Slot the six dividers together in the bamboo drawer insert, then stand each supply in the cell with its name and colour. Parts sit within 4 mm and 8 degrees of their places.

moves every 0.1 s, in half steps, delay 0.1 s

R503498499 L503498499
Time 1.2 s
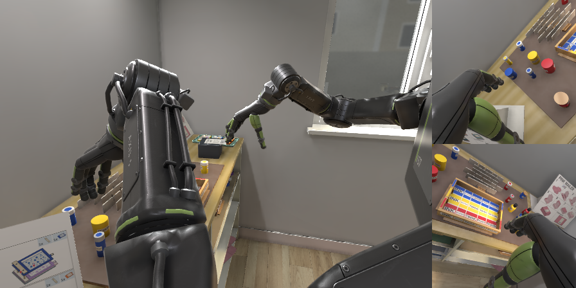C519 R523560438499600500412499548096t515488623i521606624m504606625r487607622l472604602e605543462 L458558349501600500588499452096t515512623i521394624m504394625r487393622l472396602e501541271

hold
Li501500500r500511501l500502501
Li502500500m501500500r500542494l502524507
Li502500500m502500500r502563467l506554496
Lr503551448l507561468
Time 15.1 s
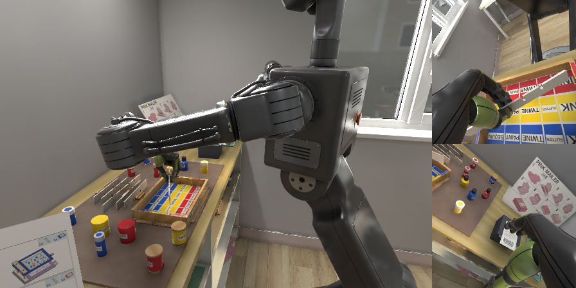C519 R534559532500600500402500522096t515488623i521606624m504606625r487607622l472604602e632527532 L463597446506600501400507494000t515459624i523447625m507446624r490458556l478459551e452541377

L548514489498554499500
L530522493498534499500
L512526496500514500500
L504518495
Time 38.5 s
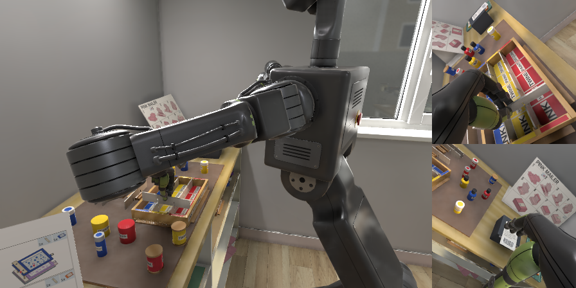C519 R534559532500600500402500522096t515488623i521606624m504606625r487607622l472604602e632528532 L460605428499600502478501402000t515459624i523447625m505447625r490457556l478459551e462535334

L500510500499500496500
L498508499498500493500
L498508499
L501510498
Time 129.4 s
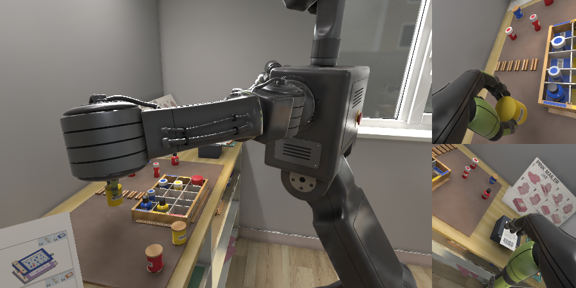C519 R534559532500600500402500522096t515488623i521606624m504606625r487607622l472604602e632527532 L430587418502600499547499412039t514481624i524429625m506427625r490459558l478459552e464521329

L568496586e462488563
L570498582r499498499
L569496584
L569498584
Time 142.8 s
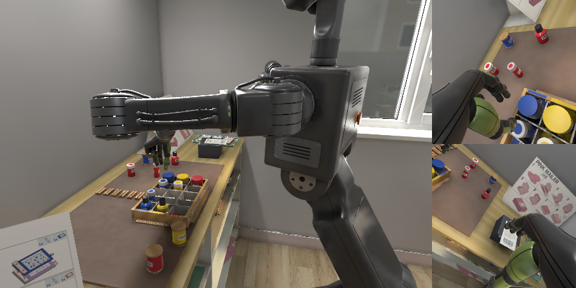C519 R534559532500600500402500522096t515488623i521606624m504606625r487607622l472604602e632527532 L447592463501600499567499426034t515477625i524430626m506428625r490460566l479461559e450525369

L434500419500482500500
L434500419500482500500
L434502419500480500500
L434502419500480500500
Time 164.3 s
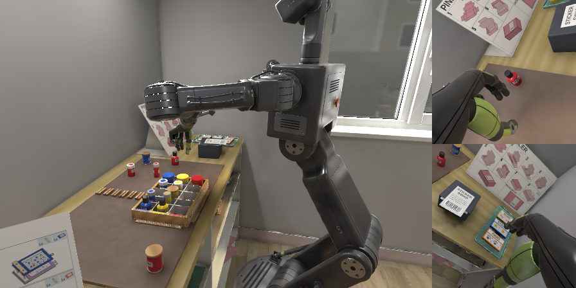C519 R547559593500600500403500522096t515488623i521606624m504606625r487607622l472604602e645527593 L465593504501600500562499421044t515482624i523424626m506424625r490460566l479461559e467526411

hold
L489498503t500502500i500498500m500498500
L473500512
L451504526
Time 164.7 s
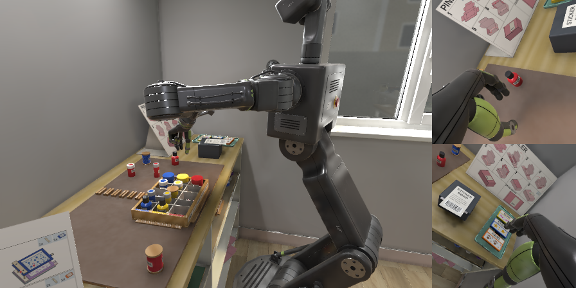C519 R548559593500600500403500522096t515488623i521606624m504606625r487607622l472604602e645527593 L463593506501600500562499421046t515483624i524423626m506422625r490460566l479461559e466526413

L430506538
L418506544
L413504545500500500500e489494551
L411504544
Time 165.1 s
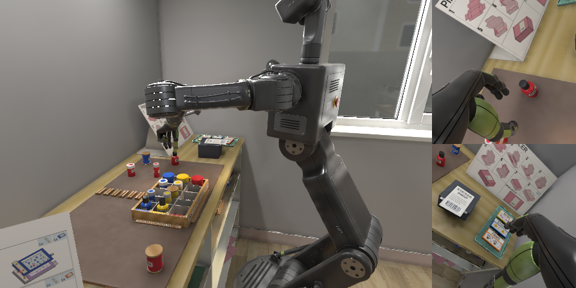C519 R547559593500600500403500522096t515488623i521606624m504606625r487607622l472604602e645527593 L446595515502600499562498421047t515484624i524422626m506422625r490460566l479461559e464525422

L411504544
L413508545
L416508544
L423512540
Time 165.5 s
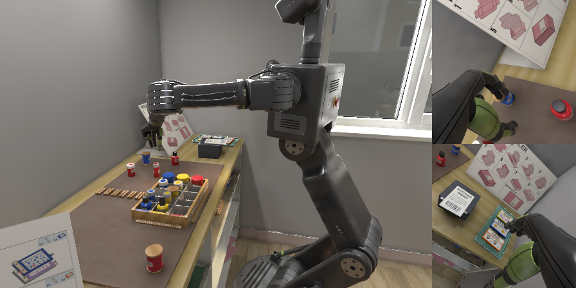C519 R547559593500600500403500522096t515488623i521606624m504606625r487607622l472604602e645527593 L426596525502600500562499421047t515484624i524422626m506422625r490460566l479461559e463528436

L437518532499500502500
L460524518
L481524506
L494514500
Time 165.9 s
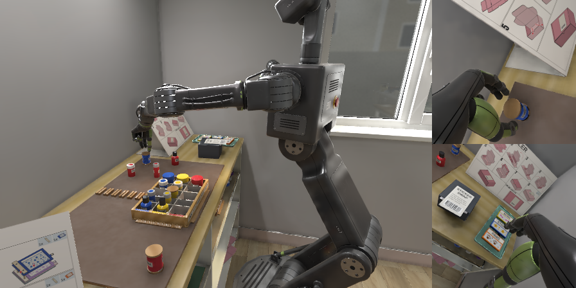C519 R547559594500600500403500522096t515488623i521606624m504606625r487607622l472604602e645527593 L417600530501600499562498421047t515484624i524422626m506422625r490460566l479461559e464531445

hold
hold
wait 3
R501498498 L501496496
hold
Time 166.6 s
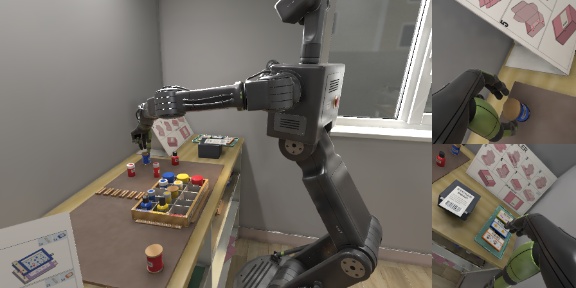C519 R547559593500600500403500522096t515488623i521606624m504606625r487607622l472604602e645527593 L416602531501600499562499421047t515484624i524422626m506422625r490460566l479461559e464533446

hold
hold
L496506501501500498500
L492516504e504510520
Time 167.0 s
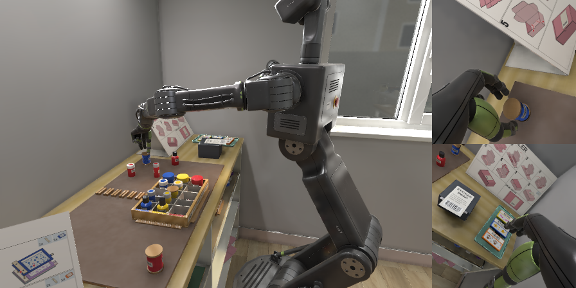C519 R547559593500600500403500522096t515488623i521606624m504606625r487607622l472604602e645527593 L416601530501600499562499421047t515484624i524422626m506422625r490460566l479461559e464533446

L495526503e507512517
L500528500t500494500i500506500m500505500e506514513
L501522496
L501514496i500506500
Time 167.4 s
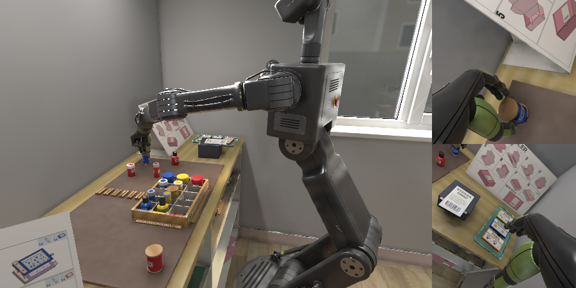C519 R547559594500600500403500522096t515488623i521606624m504606625r487607622l472604602e646526593 L415608531502600499562498421039t515480624i524427626m506426625r490460566l479461559e465536449

L501504498t500496500i500506500m500505500
L501504498t500496500i500506500
Lt500499500i500506500m500505500
Lt500501499i500501499m500505500
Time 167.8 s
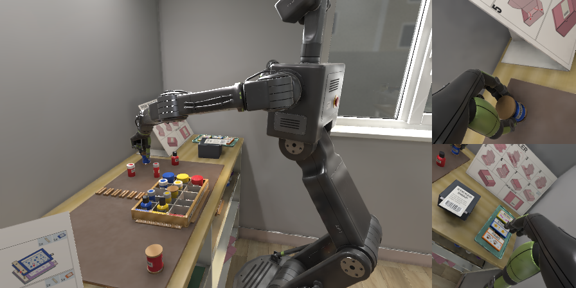C519 R548559593500600500403500522096t515488623i521606624m504606625r487607622l472604602e646526593 L415609531502600500562499421033t515479625i524432626m506431625r490460566l479461559e466537450

hold
L503500497t501499500i500502499m500499500
Lt501493499i500505499m500501499
Lt501488499i499507499m500503499r500500497l500500497
L501496496
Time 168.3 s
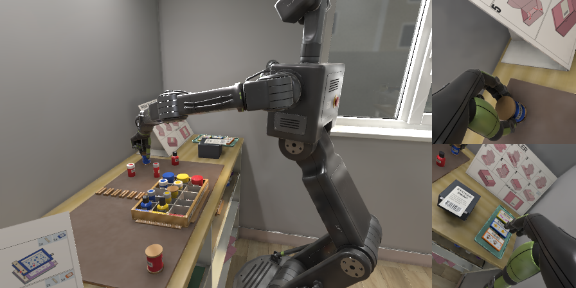C519 R547559594500600500403500522096t515488623i521606624m504606625r487607622l472604602e646526593 L415609531502600500562499421032t515479624i524432625m506432625r490460566l479461559e466537450

L501484498t501491499m500504499r500500497
L501468498i499507499r500500497l501499498
L502444494t501491498l501499498
L505428485r500500497l500499498
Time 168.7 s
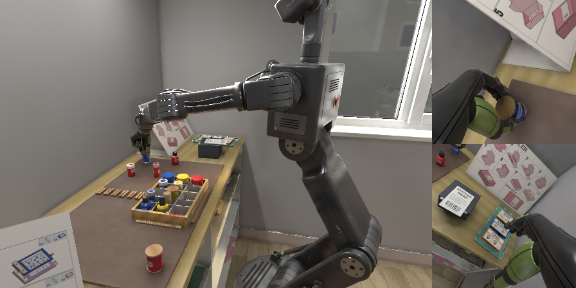C519 R547559594500600500403500522096t515488623i521606624m504606625r487607622l472604602e646526593 L415605531502600499562499421030t515478624i524432626m506433625r490460561l479460555e465533448

L512428464t501490498i499507498r500500497l500500498
L522442440l500500498e490460429
L529460419t501489498i499508498m500505498r500499498l500499498e497464408
L535476408t501488498l500499498
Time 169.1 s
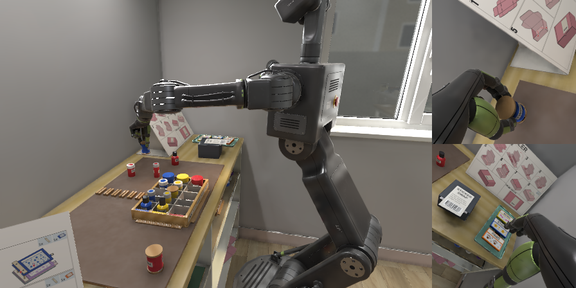C519 R548560594500600500403500522096t515488623i521606624m504606625r487607622l472604602e646527593 L418592522501600500562499421030t515478624i524433626m506433625r490460558l479459553e463525432

L537486403t501487497r499499499
L537494401i499508498r499499499
L537496401
L537496401500500500500
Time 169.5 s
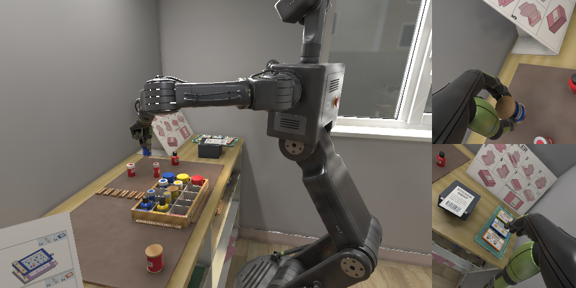C519 R547559593500600500403500522096t515488623i521606624m504606625r487607622l472604602e645527593 L425589504502600500562499421030t515477624i524433626m507433625r490459557l478459551e465523415

L537496403r500499499
L537496403
L539496403
L539498403498502499500
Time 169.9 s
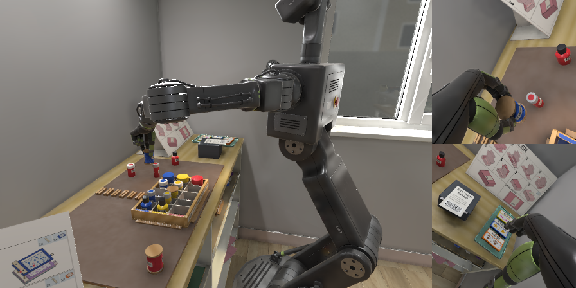C519 R547559593500600500403500522096t515488623i521606624m504606625r487607622l472604602e645527593 L434588481501600500562499421030t514477624i524433626m507433625r490458556l478458551e477524390

L537498403
L537496403
L536498405
L534504412e576504443
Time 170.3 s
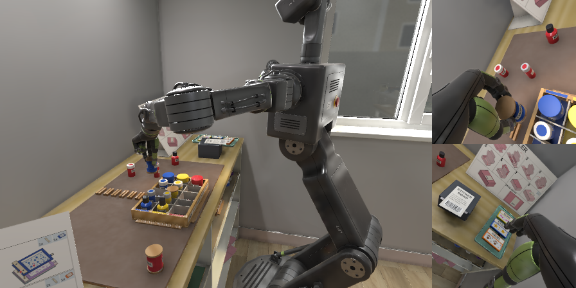C519 R547559593500600500403500522096t515488623i521606624m504606625r487607622l472604602e645527593 L442588459501600500561499421030t514477624i524433626m507433625r490458556l478459551e493524373

L526520435e557506462
L518534460e532504481
L508536482e509502497
L502532494
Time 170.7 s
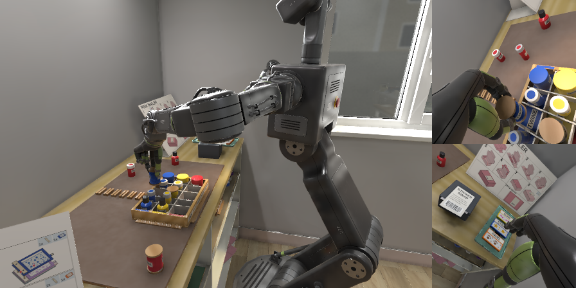C519 R548559593500600500403500522096t515488623i521606624m504606625r487607622l472604602e645527593 L447592448501600500561499421030t514477624i524433626m507433625r490458556l478459551e501524367

L500518500
L502506501
hold
hold
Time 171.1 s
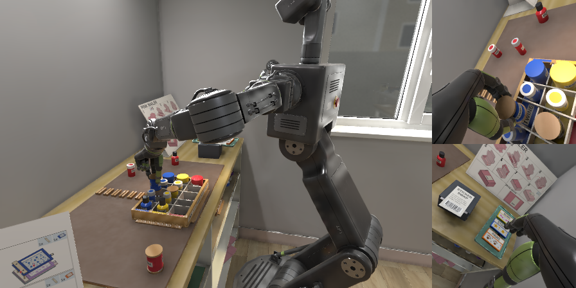C519 R547559593500600500403500522096t515488623i521606624m504606625r487607622l472604602e645527593 L448597447502600500561499421030t514477624i524433626m507433625r490458556l478459551e500525368

hold
L500498500
hold
L499498502
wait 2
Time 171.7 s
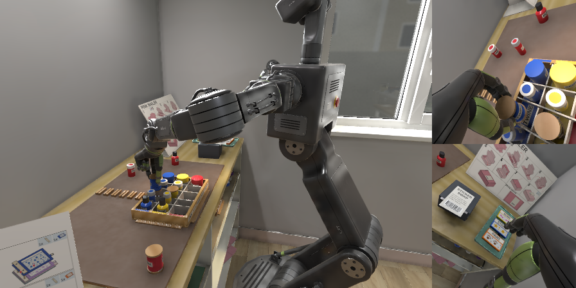C519 R547559593500600500403500522096t515488623i521606624m504606625r487607622l472604602e645527593 L447597447502600500561499421030t514477624i524433626m507433625r490458556l478459551e500525368

hold
L506500500504500499500
L511504499507500498500t502488498i498509498r500499499
L509510499
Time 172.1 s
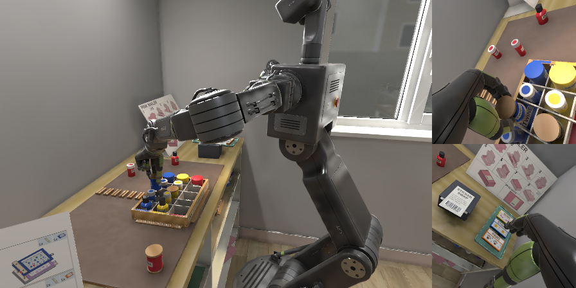C519 R547559593500600500403500522096t515488623i521606624m504606625r487607622l472604602e645527593 L448598447502600502561500421030t514477624i524433626m507433625r490458556l478459551e501525367

L504514499
L502522501
L502528501
L502528501
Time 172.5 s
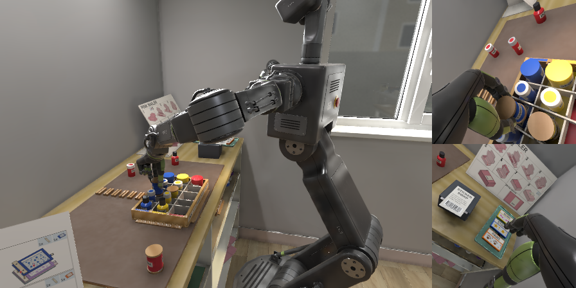C519 R547559593500600500403500522096t515488623i521606624m504606625r487607622l472604602e645527593 L449602447503600503561501421030t515478624i524433626m507433625r490457556l478459551e500525368

L502522501
L500514500502500501500
L500508500t501490498i499506498m500504499
L502506501t500497500i500502500m500501500
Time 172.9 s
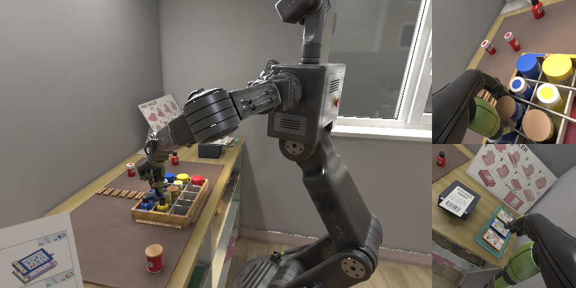C519 R547559593500600500403500522096t515488623i521606624m504606625r487607622l472604602e645527593 L449607447502600504561501421030t515478624i524433626m507433625r490457556l478459551e498525369

Lt500501500i500499500m500499500
L500500500t500503500i500497500m500497500
Lt500505500i500495500m500495500
Lt500506500i500491500m500492500r500502504l500500503
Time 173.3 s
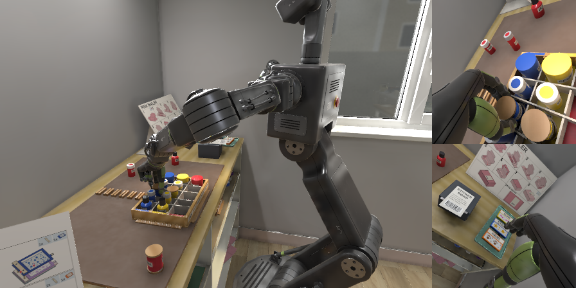C519 R547559593500600500403500522096t515488623i521606624m504606625r487607622l472604602e645527593 L449607447502600504562501421036t515481624i524430626m507430625r490457556l478459551e497525370

L503498499t500502500i500494499m500494500r500501504l500501503
Lr500502507l501502506
L503488499l500501503
L500472500t501497500i500501500m500501500r500501505l501501505
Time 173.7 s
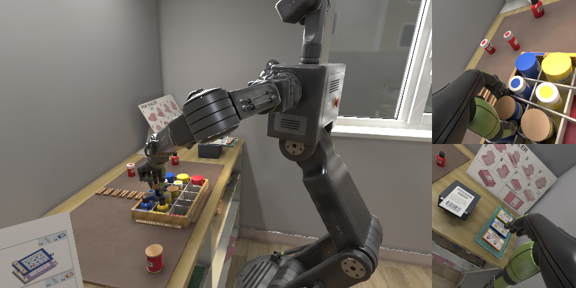C519 R547559593500600500403500522096t515488623i521606624m504606625r487607622l472604602e645527593 L449607447502600504561501421045t515483624i524424625m507424625r490460563l479460556e498525369

L501450503t500494500i500504500m500505500r500500504
L501428504
L502430526498504499500t500495500i500504500m500505500r500500501l500500501
L503448556498510499500t500496500i500504500m500504500
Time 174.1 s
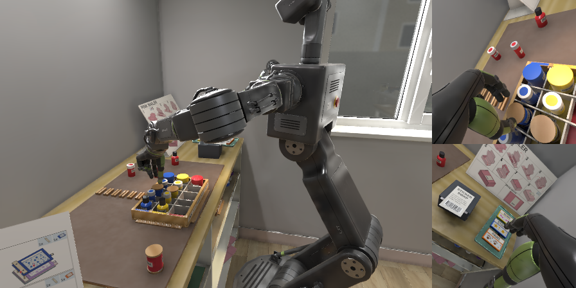C519 R548559593500600500403500522096t515488623i521606624m504606625r487607622l472604602e645527593 L449594450502600503561501420034t515477624i524428625m507429625r490460566l479461560e501524368

L503470585500516500500i500504500
L504490602500518500500t500497499i500501500
L503502611500520500500t501493498i499503499m500504499r500500498l500500498
L506506614500520500500t500498500i499500500m500501500r500500499l500500499e420496581
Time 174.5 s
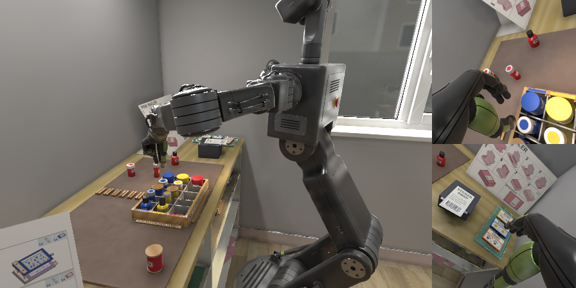C519 R547559593500600500403500522096t515488623i521606624m504606625r487607622l472604602e645527593 L449591470503600502549500413026t515473624i524431625m507432625r490460566l479461559e486524379

L507506612499520502500t500495499i500502500m500502499r500500498l500500499e426494589
L507504612499522502500t500492499i500504500m499504499r500500497l501500497e432494595
L506506609499520502500t500504501i501500501m500498501r500500501l500500501e444502597
L508504610502520501500m500497501e452504600
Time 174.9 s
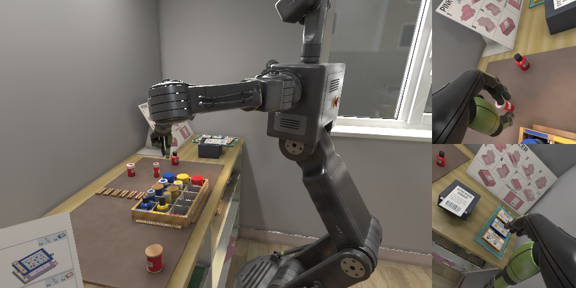C519 R547560593500600500403500522096t515488623i521606624m504606625r487607622l472604602e645527593 L450592492503600501537500407017t515467623i523434625m506436624r490460563l479461557e474523395

L508506610502520501500l500500502e459500604
L506506608499520502500e468504609
L506508603499520502500e477508602
L505512592502518501500
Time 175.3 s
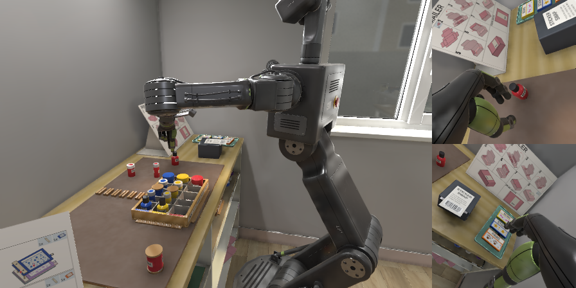C519 R547559594500600500403500522096t515488623i521606624m504606625r487607622l472604602e645527593 L451594519502600500521499402028t515475625i524432626m506432625r490460566l479461559e464524423

L505518567502512501500
L503522535501506503500
L501520511
hold
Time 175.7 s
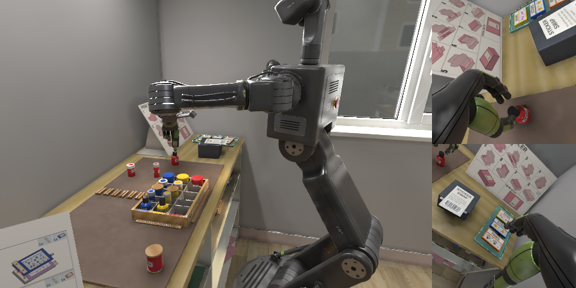C519 R548559594500600500403500522096t515488623i521606624m504606625r487607622l472604602e645528593 L452599529501600500514500401028t515475625i524432626m506432625r490460566l479461559e463528433

hold
hold
L501498498
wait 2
L501498496
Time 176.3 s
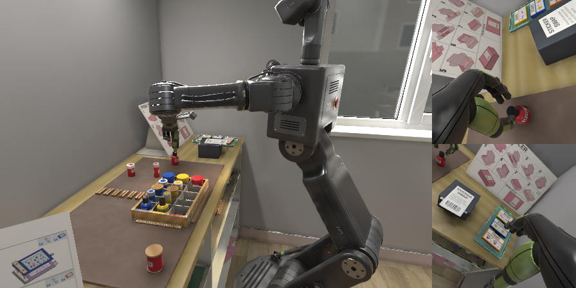C519 R547559593500600500403500522096t515488623i521606624m504606625r487607622l472604602e645528593 L452599529501600500515500401028t515475625i524432626m506432625r490460566l479461559e463528433

hold
L501498496
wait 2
L497506497
L495516496501502498500
L497526495
L499530497500500500500t500494500i500507500m500505500
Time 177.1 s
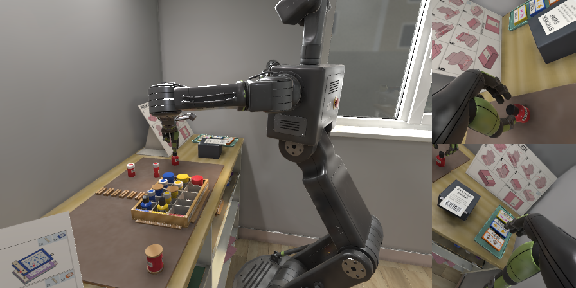C519 R548559593500600500403500522096t515488623i521606624m504606625r487607622l472604602e645528593 L451602528502600500514500401028t515475625i524432626m506432625r490460566l479461559e463530433

L501522498
L501514498t500494500i499507500m500505500
L501506498t500495500i499507499m500505500
L501504496t500495500m500505500
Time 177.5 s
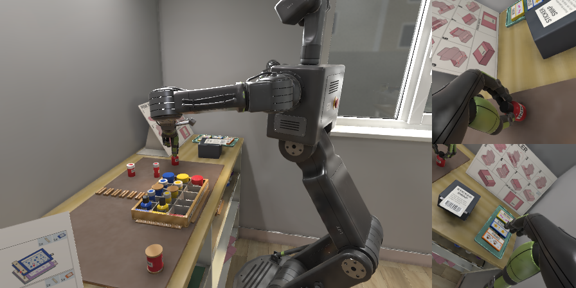C519 R547559593500600500403500522096t515488623i521606624m504606625r487607622l472604602e645528593 L451607528502600500514500401016t515469625i524439626m506437625r490460566l479461559e463532434

Lt500500499i500501500m500502500
Lt500494498i500503499m500501499
Lt501489497i499506498m500503498r500500497l500500498
Lt501485496i499507497m500505497l501500497
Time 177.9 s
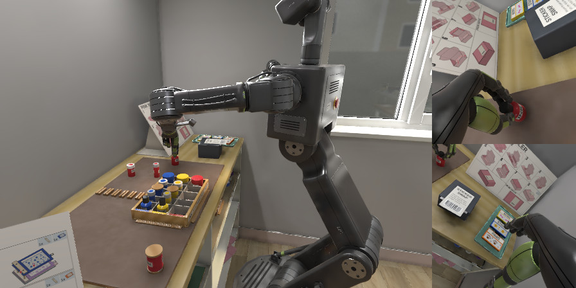C519 R548559593500600500403500522096t515488623i521606624m504606625r487607622l472604602e645528593 L451607528502600500514500401015t515469624i524440626m506439626r490460566l479461559e463532434

L501498496r500500497
L501486496i498507498m499506498r500500497l501499498
L500470494r500500497l501499498
L503446478t502487496r500500497l500500498
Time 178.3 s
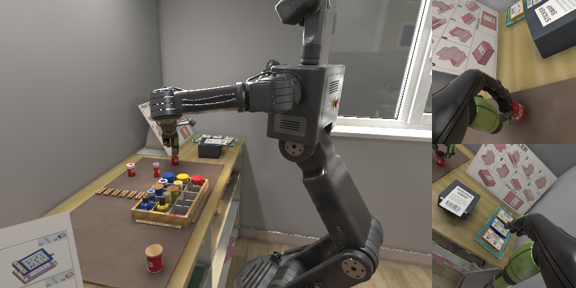C519 R547559594500600500403500522096t515488623i521606624m504606625r487607622l472604602e645528593 L451605528502600500514500401013t515467624i524441626m506439625r490460562l479460556e463531433

L508434456500502500500r500500497l500500498e501462454
L513440429500504500500
L516454408500506500500i499508497r500499498l500499498
L519472399
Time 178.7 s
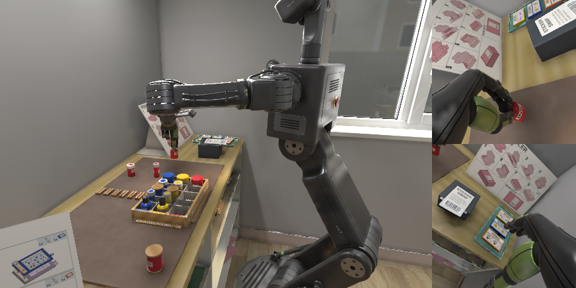C519 R548559594500600500403500522096t515488623i521606624m504606625r487607622l472604602e645527593 L453593517502600500512500401013t515467624i523441626m506439625r490460559l479460553e465524418

L518480396500504500500
L518488394500506500500r499499499l500499499
L518490394498506499500
L521492393498506499500
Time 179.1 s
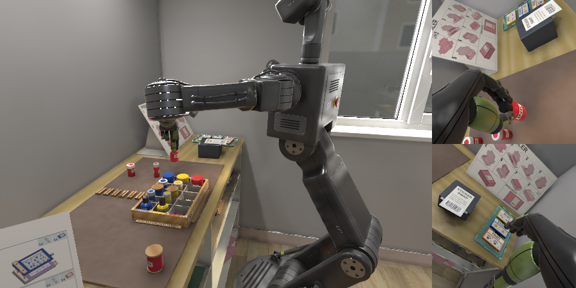C519 R547559593500600500403500522096t515488623i521606624m504606625r487607622l472604602e645527593 L456590498501600501509500400012t515467624i524441625m506439625r490459557l478459552e470524401

L521492393r500499499
L520492395500504500500
L520490397498506499500
L520492395499506497500
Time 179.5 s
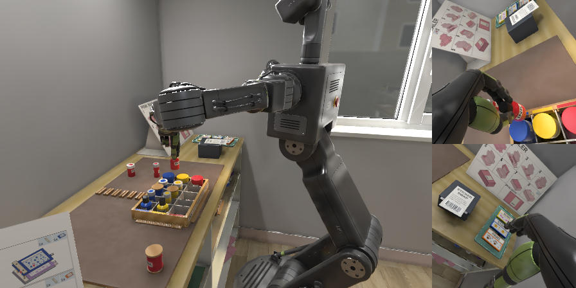C519 R547559593500600500403500522096t515488623i521606624m504606625r487607622l472604602e645527593 L461588472501600501505500400012t515467624i524441625m506439625r490458556l478458551e488524377

L518492394499506497500
L519492392498504499500e590504439
L520492395498504499500e591510448
L520492395498506499500e588512458
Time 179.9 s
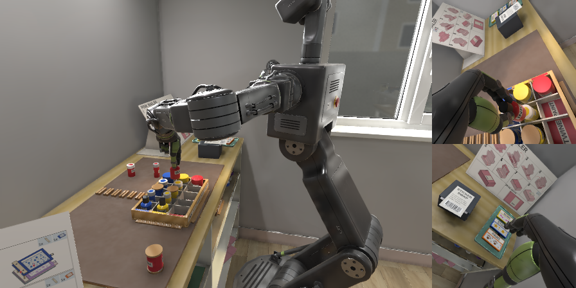C519 R547559593500600500403500522096t515488623i521606624m504606625r487607622l472604602e645528593 L465587449502600500502500400012t515467624i524441625m506439625r490458556l478458551e507525364

L518492396498506499500
L519498399498504499500
L518506407498504499500
L513522430
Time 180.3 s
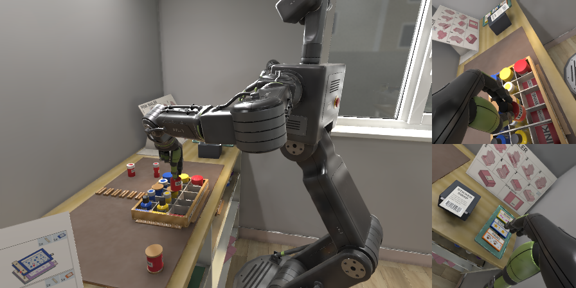C519 R547559593500600500403500522096t515488623i521606624m504606625r487607622l472604602e645527593 L469586430502600500499500400012t515467624i524441625m506439625r490458556l478458551e521526359

L508538458
L502540482500502500500
L499534496
L497518501
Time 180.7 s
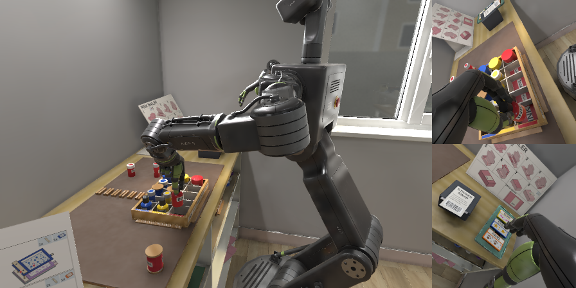C519 R548559593500600500403500522096t515488623i521606624m504606625r487607622l472604602e645527593 L471593419502600501497501400012t515467624i524441625m506439625r490458556l478458551e527526357

L500506500498500499500
hold
hold
hold
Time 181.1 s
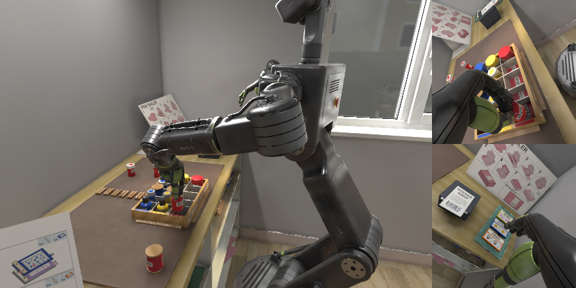C519 R548559593500600500403500522096t515488623i521606624m504606625r487607622l472604602e645527593 L471595419502600500497500400012t515467624i524441625m506439625r490458556l478458551e526526357

hold
L499498504
hold
hold
hold
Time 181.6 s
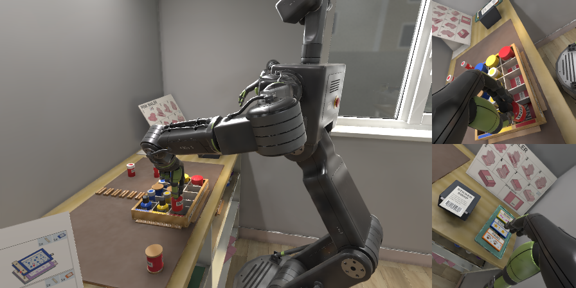C519 R548559593500600500403500522096t515488623i521606624m504606625r487607622l472604602e645527593 L471595419502600500497500400012t515467624i524441625m506439625r490458556l478458551e526526357

L506504506e502510501
L511512512e502510501
L508522509e496500501
L503530503e489496503
